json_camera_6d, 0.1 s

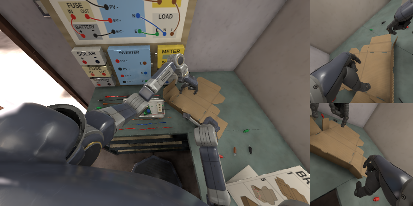R 268 139 587, 6 47 88, 75 -60 27, 32, tips 16 14 108, 16 79 109, 6 44 74, -10 40 66, -22 39 60. L 216 -68 676, -1 62 79, -100 -7 4, 50, tips 15 -2 124, 15 -91 125, 7 -43 75, -10 -40 66, -21 -39 60. Base. Head 20 55. Camera 665, 0 -57 -82
{"right": {"position": [0.268, 0.139, 0.587], "rotation": [-0.662, -0.643, 0.386, 0.748, -0.605, 0.274], "gripper": 0.032, "thumb": [0.016, 0.014, 0.108], "index": [0.016, 0.079, 0.109], "middle": [0.006, 0.044, 0.074], "ring": [-0.010, 0.040, 0.066], "little": [-0.022, 0.039, 0.060]}, "left": {"position": [0.216, -0.068, 0.676], "rotation": [-0.081, 0.783, -0.617, -0.997, -0.069, 0.043], "gripper": 0.050, "thumb": [0.015, -0.002, 0.124], "index": [0.015, -0.091, 0.125], "middle": [0.007, -0.043, 0.075], "ring": [-0.010, -0.040, 0.066], "little": [-0.021, -0.039, 0.060]}, "base": [0.000, 0.000, 0.000], "head": [0.357, 0.968]}

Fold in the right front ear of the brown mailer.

{"right": {"position": [0.261, 0.150, 0.585], "rotation": [-0.545, -0.722, 0.426, 0.836, -0.511, 0.202], "gripper": 0.032, "thumb": [0.015, 0.014, 0.109], "index": [0.016, 0.079, 0.109], "middle": [0.006, 0.044, 0.075], "ring": [-0.010, 0.041, 0.066], "little": [-0.021, 0.039, 0.060]}, "left": {"position": [0.218, -0.049, 0.702], "rotation": [-0.170, 0.773, -0.612, -0.985, -0.141, 0.097], "gripper": 0.050, "thumb": [0.015, -0.002, 0.124], "index": [0.015, -0.091, 0.125], "middle": [0.006, -0.043, 0.075], "ring": [-0.010, -0.041, 0.065], "little": [-0.021, -0.039, 0.060]}, "base": [0.000, 0.000, 0.000], "head": [0.356, 0.968]}
